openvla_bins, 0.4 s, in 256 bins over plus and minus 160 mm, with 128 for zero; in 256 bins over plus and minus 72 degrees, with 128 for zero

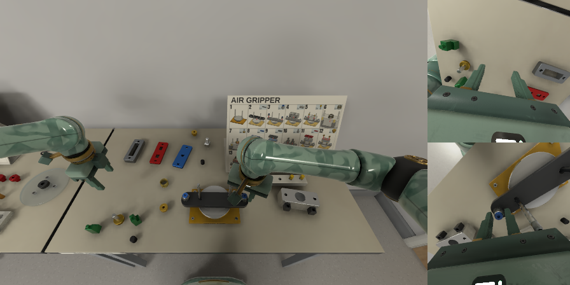R 97 167 528, 0 67 74, -92 -29 26, 26. L -361 116 555, 0 66 75, 0 -75 66, 59. Base. Head 0 48. Camera 591, 0 -67 -74

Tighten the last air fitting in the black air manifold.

128 128 128 128 72 65 61 128 128 128 128 128 128 136 128 128 128 128 128
